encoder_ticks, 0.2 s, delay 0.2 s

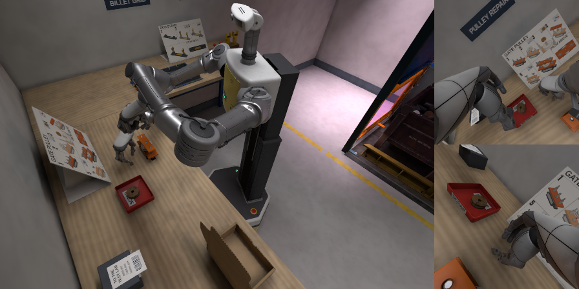R joints 57 27 -63 98 42 -65 36, 655 53 61, -1 0 -100, 73 68 -1, 33, tips 15 26 134, 26 75 135, 7 75 135, -11 44 71. L joints 92 63 -66 115 -109 94 -95, 570 159 318, 0 0 -100, -96 -27 0, 22, tips 15 -24 122, 17 -78 124, 7 -47 80, -11 -44 71. Torso joints 758. Base. Camera 460 879 938, -22 -66 -72, -96 27 4
2696,2351,1332,3167,2526,1312,2460,33,15,26,134,26,75,135,7,75,135,-11,44,71,3098,2765,1301,3352,806,3119,969,22,15,-24,122,17,-78,124,7,-47,80,-11,-44,71,758,0,0,2048

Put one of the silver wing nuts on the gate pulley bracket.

2688,2350,1330,3163,2515,1320,2460,33,14,26,134,26,76,135,7,76,135,-11,44,72,3098,2765,1301,3351,806,3119,969,22,15,-24,122,17,-77,123,7,-47,79,-11,-44,71,758,0,0,2048
